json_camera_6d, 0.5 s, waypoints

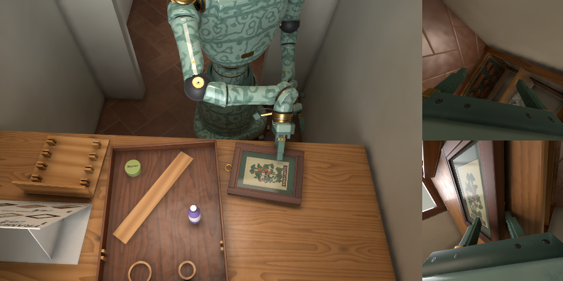R 239 47 1086, -3 95 30, 5 -29 95, 52. L 428 -76 1549, 27 90 35, 31 27 -91, 110. Base. Camera 1800, -1 -51 -86
{"right": {"position": [0.239, 0.047, 1.086], "rotation": [-0.998, -0.040, 0.043, 0.053, -0.294, 0.954], "gripper": 0.052}, "left": {"position": [0.428, -0.076, 1.549], "rotation": [0.914, -0.351, 0.204, 0.307, 0.267, -0.914], "gripper": 0.110}, "base": [0.000, 0.000, 0.000]}

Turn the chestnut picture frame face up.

{"right": {"position": [0.240, 0.016, 1.087], "rotation": [-0.998, -0.039, 0.042, 0.051, -0.293, 0.955], "gripper": 0.060}, "left": {"position": [0.428, -0.076, 1.549], "rotation": [0.912, -0.355, 0.205, 0.308, 0.264, -0.914], "gripper": 0.110}, "base": [0.000, 0.000, 0.000]}
